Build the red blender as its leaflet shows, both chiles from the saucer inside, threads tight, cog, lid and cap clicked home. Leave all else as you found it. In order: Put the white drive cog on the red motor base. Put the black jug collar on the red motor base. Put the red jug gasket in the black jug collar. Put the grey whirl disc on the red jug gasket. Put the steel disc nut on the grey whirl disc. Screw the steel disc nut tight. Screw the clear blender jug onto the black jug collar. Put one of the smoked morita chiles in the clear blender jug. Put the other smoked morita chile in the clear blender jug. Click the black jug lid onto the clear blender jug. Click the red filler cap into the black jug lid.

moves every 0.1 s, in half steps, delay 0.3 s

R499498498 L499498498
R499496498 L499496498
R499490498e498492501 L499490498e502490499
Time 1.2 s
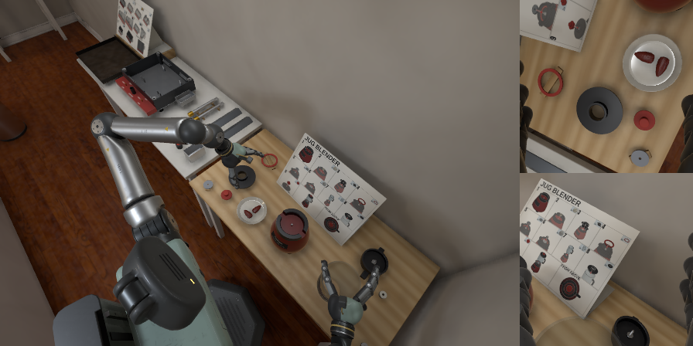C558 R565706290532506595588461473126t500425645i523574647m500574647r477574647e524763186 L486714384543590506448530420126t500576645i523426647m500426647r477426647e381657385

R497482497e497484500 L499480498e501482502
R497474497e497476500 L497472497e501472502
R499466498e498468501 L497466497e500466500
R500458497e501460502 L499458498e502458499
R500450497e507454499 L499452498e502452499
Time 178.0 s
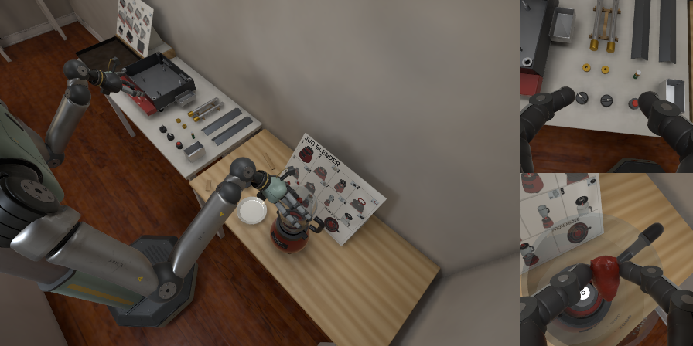C558 R529701344574566491514471405022t500479645i523595635m500518646r477595635e435684278 L366694472547574548572500430053t500537645i523400631m500466646r477402633e295708397

R497494500t500499500m500501500
hold
R497494500t500499500m500501500
Rt500499500m500501500
R496490501t500497500i500502499m500504500r500502499
R488472511t500493500i500504497m500507500r500505497
R477454523500498500500t500490500i500505496m500510500r500506496
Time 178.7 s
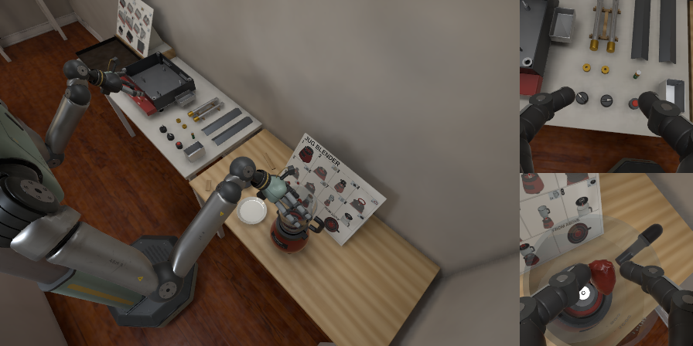C558 R529700344574566491514471405024t500478645i523595635m500519646r477595635e435684278 L366694472547574548572500430053t500537645i523400631m500466646r477402633e295708397

R459456547498490504500t500488500i500504496m500511500r500504496
R440472568497484508500t500488500i500503497m500512500
R431490582498480510500t500488500i500502498m500512500r500502498
R433506582499478511500t500488500m500512500
R433518582498476513500
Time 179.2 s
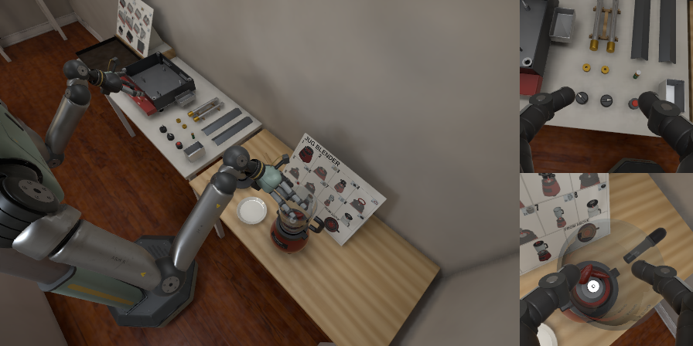C558 R525693350574567493518471406043t500469645i523600631m500529647r477601631e436685282 L366694472547574548572500430053t500537645i523400631m500466646r477402633e295708397

R435528581499474511500m500505500
R437538576502472511500i500501500r500504497
R438548575503472513500
R440554574505472512500r500502498
R444560570506472510500
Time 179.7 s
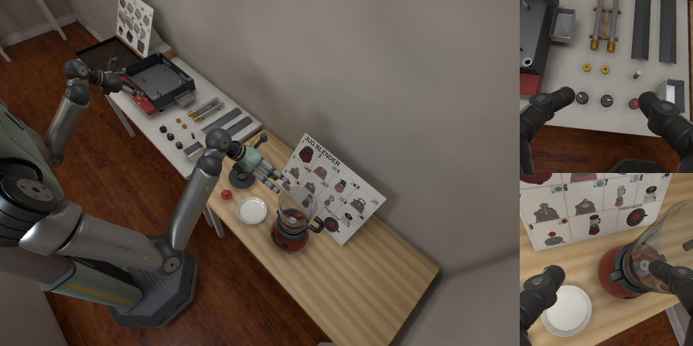C558 R505697375565575509543473414072t500454645i523602629m500544647r477600631e431691295 L366694473547574548572500430053t500537645i523400631m500466646r477402633e295708397

R447566564508472509500
R450570562509472508500e443526526
R453576559511472506500
R458582555512474505500
R461586550512476505500
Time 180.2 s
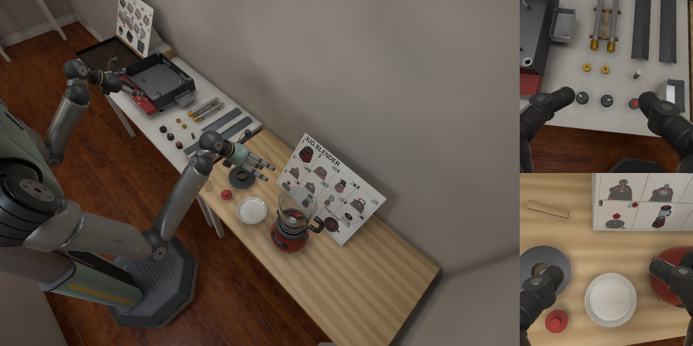C558 R490714395553580528566482427073t500454645i523603629m500545647r477603629e416700306 L366694473547574548572500430053t500537645i523400631m500466646r477402633e295708397

R463590546512478505500
R467594542512480505500
R473594536512482505500e488502505
R481588527513486502500
R486580517510488502500
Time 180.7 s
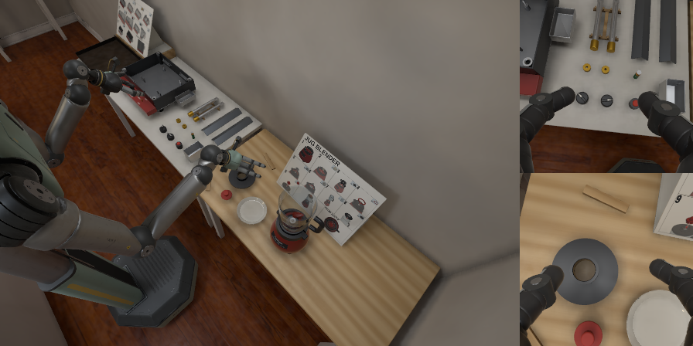C558 R479738410540579547582493443073t500454645i523603629m500545647r477603629e404704310 L366694473547574548572500430053t500537645i523400631m500466646r477402633e295708397

R492568509507492502500
R498548504506494500500
R497526500
hold
hold
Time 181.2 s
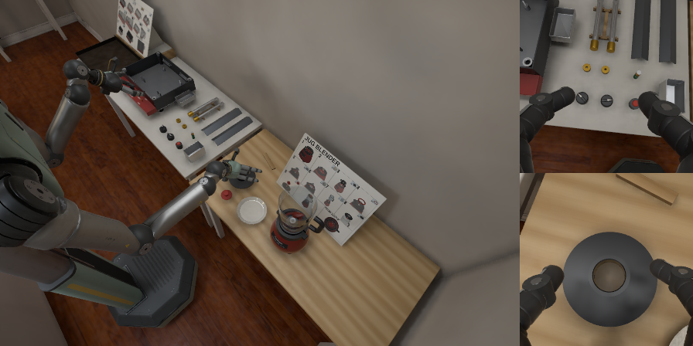C558 R475759417532575558588499453073t500454645i523603629m500545647r477603629e402704312 L366694473547574548572500430053t500537645i523400631m500466646r477402633e295708397

hold
hold
hold
R502498499
R503498497
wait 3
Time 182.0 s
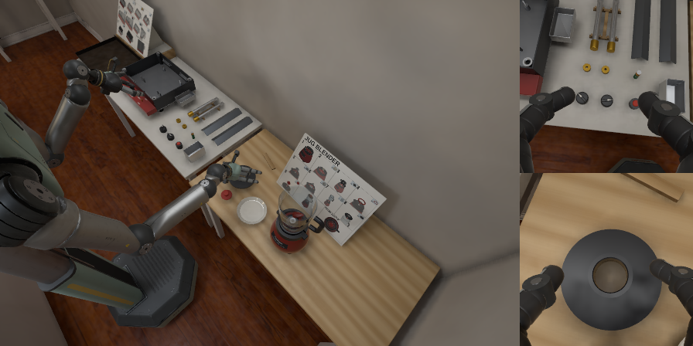C558 R475762417531575559588500453073t500454645i523603629m500545647r477603629e402704312 L366694473547574548572500430053t500537645i523400631m500466646r477402633e295708397

R501524502
R503550503501500502500
R501560504
R503554503
R500546500
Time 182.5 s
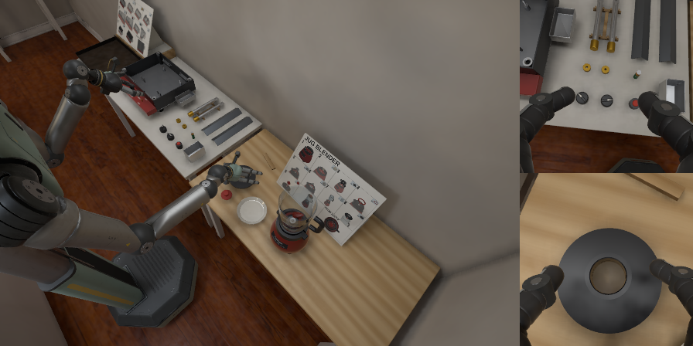C558 R476765417531575559589500454073t500454645i523603629m500545647r477603629e403704313 L366694473547574548572500430053t500537645i523400631m500466646r477402633e295708397

R500532497
R500514497
hold
hold
Rt500502500m500498500
